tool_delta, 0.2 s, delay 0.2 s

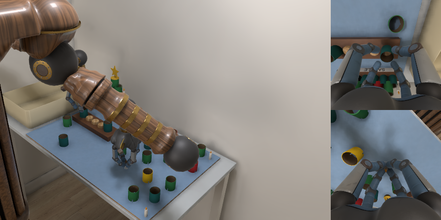R -112 949 1139, 0 100 0, -62 0 79, 9, tips 0 -14 178, 14 0 178, 0 15 178, -15 0 178. L -394 911 1551, 0 100 0, -100 0 -9, 52, tips 0 36 179, 36 0 179, 0 -36 178, -36 0 179. Base. Camera 1021, 3 50 86, 100 -7 0

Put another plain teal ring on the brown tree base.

R479572447500500517491t500504498i494500497m500493497r506500497 L578527477500500500503t500501500i500500500m500498500r498500500 B500500500
